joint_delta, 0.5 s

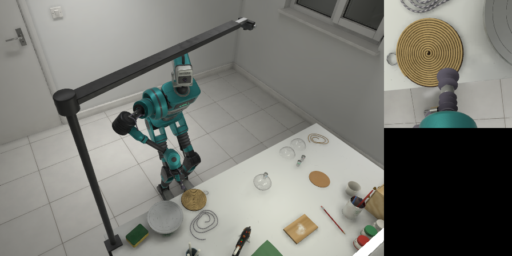R joints -24 127 28 119 58 -37 -103, 535 -265 103, 50 6 -87, 7 -100 -3, 40. Torso joints 358. Camera 1268 -740 1334, -60 42 -68, 55 84 3

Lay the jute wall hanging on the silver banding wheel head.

R339645652348731405436500
